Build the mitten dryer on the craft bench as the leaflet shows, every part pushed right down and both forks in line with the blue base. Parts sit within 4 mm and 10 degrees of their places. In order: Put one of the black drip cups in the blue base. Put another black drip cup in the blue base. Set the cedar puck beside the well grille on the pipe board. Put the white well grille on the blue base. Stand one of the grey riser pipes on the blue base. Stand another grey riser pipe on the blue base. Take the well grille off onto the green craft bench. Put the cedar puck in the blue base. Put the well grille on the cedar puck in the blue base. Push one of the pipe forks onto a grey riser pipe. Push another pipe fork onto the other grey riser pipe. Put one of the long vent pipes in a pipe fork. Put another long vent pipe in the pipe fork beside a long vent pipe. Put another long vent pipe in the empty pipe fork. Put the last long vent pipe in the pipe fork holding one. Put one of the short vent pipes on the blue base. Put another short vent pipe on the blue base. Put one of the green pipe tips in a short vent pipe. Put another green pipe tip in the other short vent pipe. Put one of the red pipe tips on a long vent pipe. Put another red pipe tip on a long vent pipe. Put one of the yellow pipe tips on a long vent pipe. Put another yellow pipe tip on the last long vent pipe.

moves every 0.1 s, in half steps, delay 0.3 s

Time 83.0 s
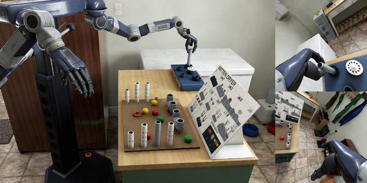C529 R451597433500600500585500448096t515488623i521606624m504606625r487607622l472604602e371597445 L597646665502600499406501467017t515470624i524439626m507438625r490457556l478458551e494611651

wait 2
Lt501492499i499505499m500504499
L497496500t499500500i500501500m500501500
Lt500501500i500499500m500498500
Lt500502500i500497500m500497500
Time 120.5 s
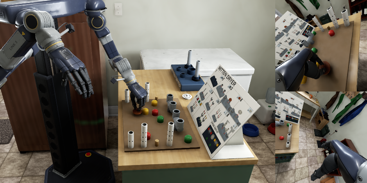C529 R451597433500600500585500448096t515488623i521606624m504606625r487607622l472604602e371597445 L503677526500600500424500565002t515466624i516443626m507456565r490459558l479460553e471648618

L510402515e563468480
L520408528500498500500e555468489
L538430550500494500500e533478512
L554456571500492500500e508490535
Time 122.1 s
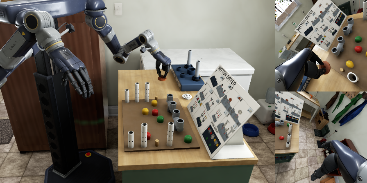C529 R451597433500600500585500448096t515488623i521606624m504606625r487607622l472604602e371597445 L543649574501600504409499542002t515466624i516443626m507455563r489457556l478458551e477640634

L564508581506482497500e512484517
L563508582506482497500e515482517
L563508582506482497500
L564510581507484498500
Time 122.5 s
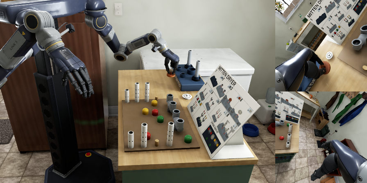C529 R451597433500600500585500448096t515488623i521606624m504606625r487607622l472604602e371597445 L556651589502600506405500531002t515466624i516443626m507455563r489457556l478458551e478638637

L564510581507484498500
L564508581506486497500
L564508581507486498500e530466512
L564508581507486498500e534462511
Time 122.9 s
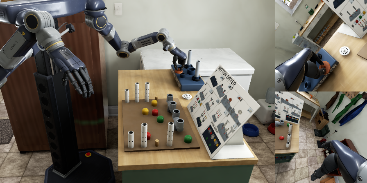C529 R451597433500600500585500448096t515488623i521606624m504606625r487607622l472604602e371597445 L572654609501599512401499516002t515466624i516443626m507455563r489457556l478458551e483633641

L562508576508488497500e534464505
L557508571508492497500e535466501
L547508558507494498500
L533510540504496498500
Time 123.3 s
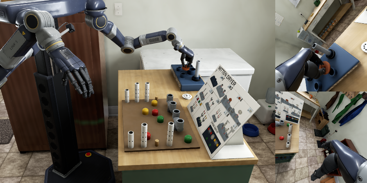C529 R451597433500600500585500448096t515488623i521606624m504606625r487607622l472604602e371597445 L587656627500599516400499506002t515466624i516443626m507455563r489457556l478458551e490625643

L519510524
L509510514501498499500
L503510506
L499508501
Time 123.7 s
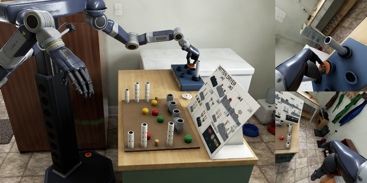C529 R451597433500600500585500448096t515488623i521606624m504606625r487607622l472604602e371597445 L597658639499598520400499502002t515466624i516443626m507455563r489457556l478458551e495620643

hold
L497500500
hold
hold
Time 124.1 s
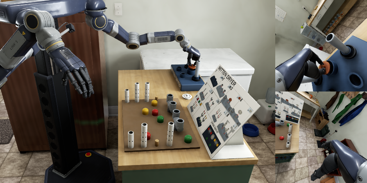C529 R451597433500600500585500448096t515488623i521606624m504606625r487607622l472604602e371597445 L598660640499598521400499501002t515466624i516443626m507455563r489457556l478458551e495620642

L497498500499500499500t503481493i503518493
hold
L499502499
L498506496
L497508494
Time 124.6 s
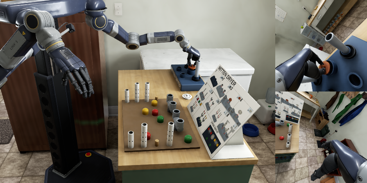C529 R451597433500600500585500448096t515488623i521606624m504606625r487607622l472604602e371597445 L598661640500598520400500501002t515466624i516443626m507455563r489457556l478458551e495621642

L497506494
L497504494
L497504494
L499506499492500500500
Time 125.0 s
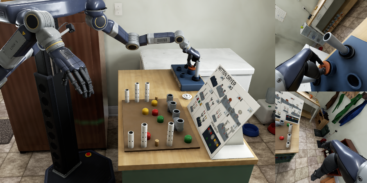C529 R451597433500600500585500448096t515488623i521606624m504606625r487607622l472604602e371597445 L598662639500598520400500501002t515465624i516443626m507455563r489457556l478458551e495621641

L499506504480500500500
L499510510473500502500
L497512511472500501500
L499506507482500499500
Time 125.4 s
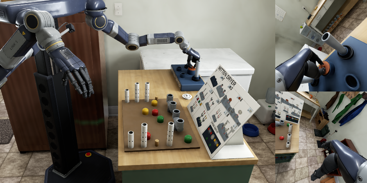C529 R451597433500600500585500448096t515488623i521606624m504606625r487607622l472604602e371597445 L598664639500599514400500501002t515465624i516443626m507455563r489457556l478458551e494621641

hold
hold
hold
hold
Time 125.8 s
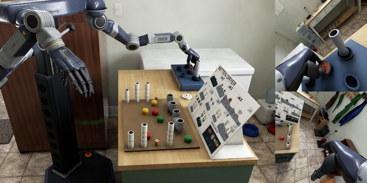C529 R451597433500600500585500448096t515488623i521606624m504606625r487607622l472604602e371597445 L598666640499600500400499501002t515465624i516443626m507455563r489457556l478458551e494621642

L497498500
L496498499
hold
hold
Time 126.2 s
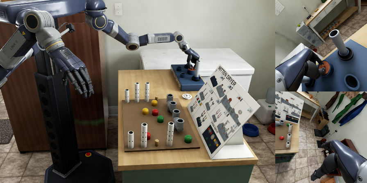C529 R451597433500600500585500448096t515488623i521606624m504606625r487607622l472604602e371597445 L598665639499600500400499501002t515465624i516443626m507455563r489457556l478458551e494621642

Li503520492
hold
L497502500
L497512500
L497518500
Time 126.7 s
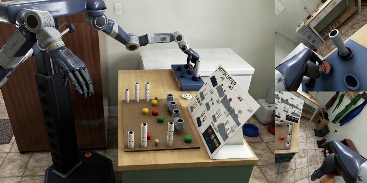C529 R451597433500600500585500448096t515488623i521606624m504606625r487607622l472604602e371597445 L597665639499600500400499501002t515465624i516443626m507455563r489457556l478458551e494622642

L497520500
L499514499
L497506500
hold
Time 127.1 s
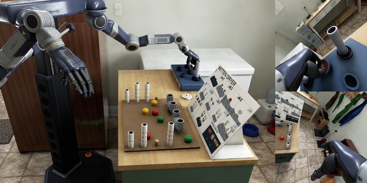C529 R451597433500600500585500448096t515488623i521606624m504606625r487607622l472604602e371597445 L597668639499600500400499501002t515465624i516443626m507455563r489457556l478458551e494622641

hold
hold
Lt501491498i502510497
Lt501500500i499500500
L499496499t500501500i500499500
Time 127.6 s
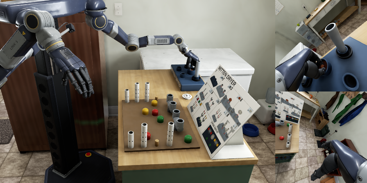C529 R451597433500600500585500448096t515488623i521606624m504606625r487607622l472604602e371597445 L597670639499600500400499501002t515465624i516443626m507455563r489457556l478458551e494623641

Lt500502500i500497500
Lt500503500i500496500
Lt500503500
Lt500504500i499495500
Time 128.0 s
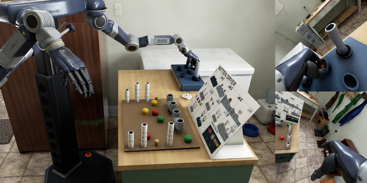C529 R451597433500600500585500448096t515488623i521606624m504606625r487607622l472604602e371597445 L597670639499600500400499501005t515468624i516442626m507455563r489457556l478458551e494623641

Lt500504500i499494500
Lt500504500i498493500
Lt500505500i498492501
Li498491501
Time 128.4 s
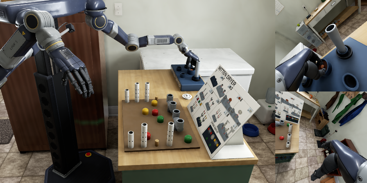C529 R451597433500600500585500448096t515488623i521606624m504606625r487607622l472604602e371597445 L597669639500600500400500501005t515468624i516442625m507455563r489457556l478458551e494623641

Lt500506501i498491502
L499502501i498491502
Lt500501501i499498501m500502512r501503510l501503508
Lt501493499i501506498m500502509r501503508l501503507
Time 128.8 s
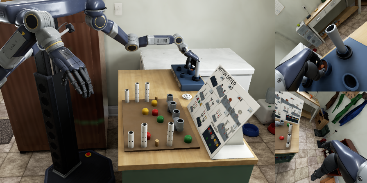C529 R451597433500600500585500448096t515488623i521606624m504606625r487607622l472604602e371597445 L597669639500600500400500501007t515469623i516440625m507455563r489457556l478458551e494623641

Lt501487497i502511496m500500504r500501503l501501503
Lt501491498i501507498m500500497r500500497l501499498
Lt500502501i500497501
Lt500504501i499495502m500500498r500499498l500499498
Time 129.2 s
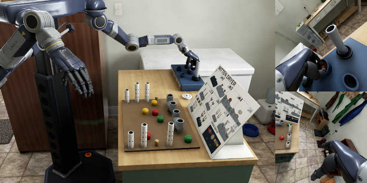C529 R451597433500600500585500448096t515488623i521606624m504606625r487607622l472604602e371597445 L597669639500600500400500501001t515466623i516443624m507457571r490459563l479461557e494623641

L499498501t500502500i500498500m500499500r500499500l499500500
L499494501t500498499i500502499m500500501r500500501l500500501
L499490501t500499499i500501499
L499484501t500503500i500496500m500500501r500501501
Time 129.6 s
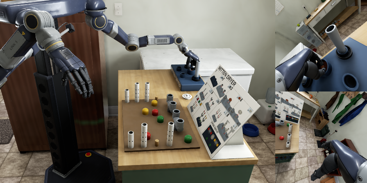C529 R451597433500600500585500448096t515488623i521606624m504606625r487607622l472604602e371597445 L597669639499600500400499501004t515468624i516441625m507456568r490459560l479460554e494623641

L497476500t500505501i500494501m500500502r500500502l500500502
L496470502t500505501i499493501
L496468502t500504501i499495501m499501503r500500502e503486511
L497470500i499496501m499500502r500500502l500500502
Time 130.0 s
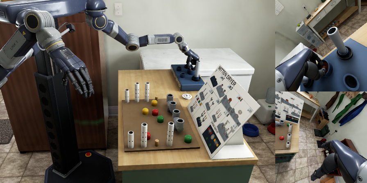C529 R451597433500600500585500448096t515488623i521606624m504606625r487607622l472604602e371597445 L598666639499600500400499501007t515469623i516439624m507456570r490459562l479460556e494622641

L499474501m500500502
L499484499m500499502r500500502
L499490499t500501500l500501501
hold
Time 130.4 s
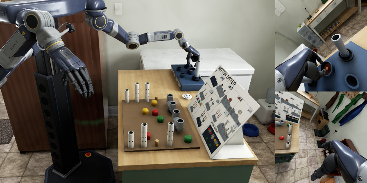C529 R451597433500600500585500448096t515488623i521606624m504606625r487607622l472604602e371597445 L597660640499600500400499501013t515473624i515434625m506457573r490459564l478460559e494620643

hold
Ll501500500
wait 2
L493476496
L486454489
L467448468500502500500
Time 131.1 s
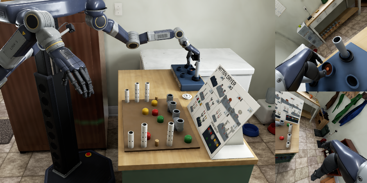C529 R451597433500600500585500448096t515488623i521606624m504606625r487607622l472604602e371597445 L597659639499600500400499501014t515474624i515433626m506456574r490459566l479461560e495619643

L446456446
L438480426500502500500
L442502416500504500500e473536491
L449518409499506501500e478532485
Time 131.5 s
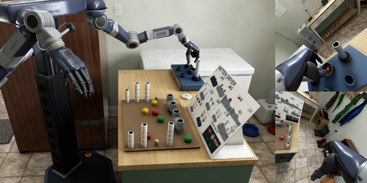C529 R451597433500600500585500448096t515488623i521606624m504606625r487607622l472604602e371597445 L593650634500600500400500502014t515474624i515433626m506456574r490459566l479461559e491622645

L458524408e487530476
L468526403499504501500e496526469
L479526400500506500500e506518467
L488526400500506500500e515510464
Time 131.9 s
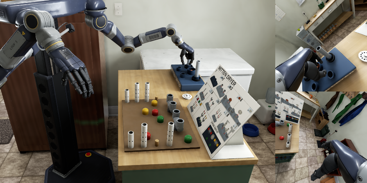C529 R451597433500600500585500448096t515488623i521606624m504606625r487607622l472604602e371597445 L581651616500600500400500504014t515474624i515433626m506456574r490459566l479461559e486630641

L498528401e523504461
L505536408500504500500
L510542421
L509544445
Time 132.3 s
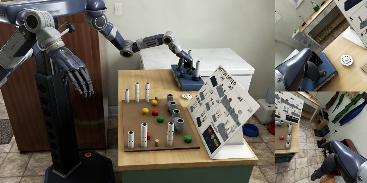C529 R451597433500600500585500448096t515488623i521606624m504606625r487607622l472604602e371597445 L577657594500600500400500508014t515474624i515433626m506456574r490459566l479461559e489633634

L506540467
L503530486
L501520496499500499500
L499514499
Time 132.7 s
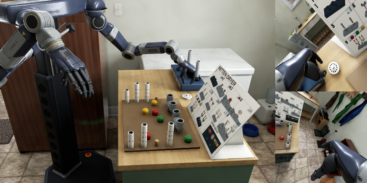C529 R451597433500600500585500448096t515488623i521606624m504606625r487607622l472604602e371597445 L579665579500600501400500509014t515474624i515433626m506456574r490459566l479461559e492633628

L497508500
L499504501
hold
L499498501
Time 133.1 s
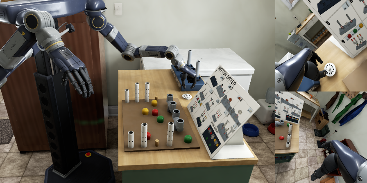C529 R451597433500600500585500448096t515488623i521606624m504606625r487607622l472604602e371597445 L580671577500600500400500509014t515474624i515433626m506456574r490459566l479461559e491634626

hold
hold
hold
L499516501t500498500i500503500
L499534501t501492498i501509498m500500498r500500499l500500499
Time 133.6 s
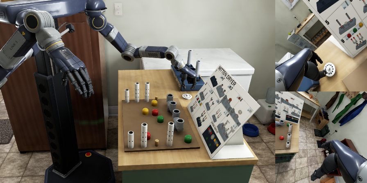C529 R451597433500600500585500448096t515488623i521606624m504606625r487607622l472604602e371597445 L580671577500600500400500509014t515474624i515433626m506456574r490459566l479461559e491634626

L497540500t500497499i500504499m500501500r499500500l500501500
L499538501t499500500i499498500m500500501e496504499
L497532503t499503501r500500501l500500501
L497520503
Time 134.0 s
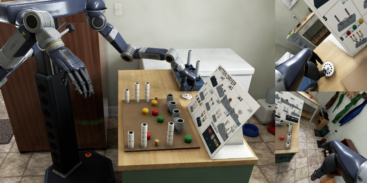C529 R451597433500600500585500448096t515488623i521606624m504606625r487607622l472604602e371597445 L580677577500600500400500509006t516469623i516439624m506456573r490459565l479461559e489636625

L499510501
hold
hold
hold
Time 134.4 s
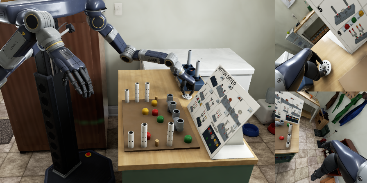C529 R451597433500600500585500448096t515488623i521606624m504606625r487607622l472604602e371597445 L580682577500600500400500509011t515471624i515435625m506456575r490459566l479461560e489637625

L499500501t500495500i500504500
hold
Li500505500
Lt500496500i500505500
Li500505500
Lt500501500i500501500
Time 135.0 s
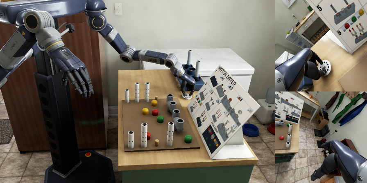C529 R451597433500600500585500448096t515488623i521606624m504606625r487607622l472604602e371597445 L580683577500600500400500509005t515468624i515438625m506456575r490459566l479461560e489637625

Lt501495498i501506497m500500499r500500499l500500499
Lt501488496i502512495m500500497r500500497l500500497
Lt502483494i503516494l501500497
Li503514495m500500497r500500497
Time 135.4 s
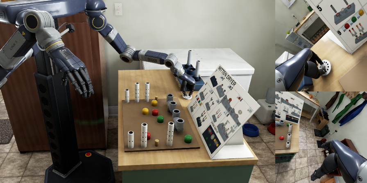C529 R451597433500600500585500448096t515488623i521606624m504606625r487607622l472604602e371597445 L580683577500600500400500509004t515467624i516441626m506456575r490459566l479461560e489637625

L499490501m500500497r500500497l501499497
L499476501m500500497
L499474501i501515494m500500497r500500497l500500498
L499484501m500500497r500500497l500500498
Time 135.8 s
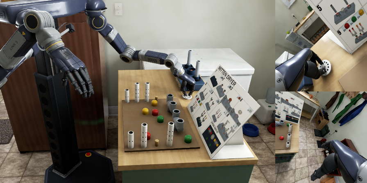C529 R451597433500600500585500448096t515488623i521606624m504606625r487607622l472604602e371597445 L580683577500600500400500509001t515465624i517442625m506456571r490459563l479461557e489637625

hold
Lm500500497r500499497l500499498
hold
hold
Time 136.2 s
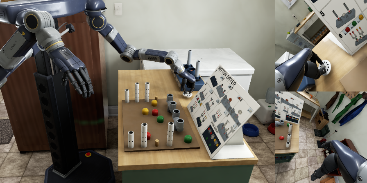C529 R451597433500600500585500448096t515488623i521606624m504606625r487607622l472604602e371597445 L580679577500600500400500509001t515465624i516442625m506456567r491460559l479460554e489636625

L496478507m500499497r499499499l500499499
L493454516
L491438538
L486434561e494488536
L486442581501500501500
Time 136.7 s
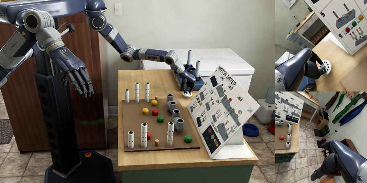C529 R451597433500600500585500448096t515488623i521606624m504606625r487607622l472604602e371597445 L579675578500600500400500509002t515465624i516442625m507455564r490458557l478459552e489636626

L491458594503500500500
L498472598506500500500
L506478600507500501500
L516482599508502500500e499478535
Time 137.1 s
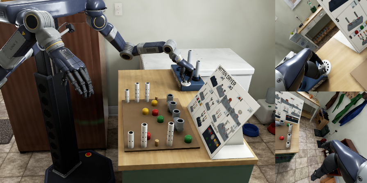C529 R451597433500600500585500448096t515488623i521606624m504606625r487607622l472604602e370597445 L577663592500600501400500509002t515465624i516442625m507455563r490458556l478458551e486634635

L526482597510500498500e506472534
L536482593511500500500e518468525
L546484588513500498500e526464519
L550486581513500498500
